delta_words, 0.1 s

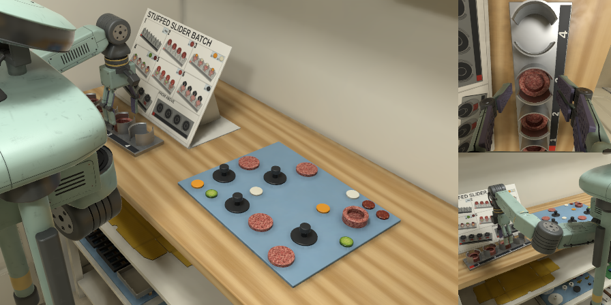R -288 693 1270, 0 100 0, -70 0 -71, 72. Base. Camera 757, 1 54 84, 100 -2 0

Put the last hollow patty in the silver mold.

R right 7 up 15 near 5
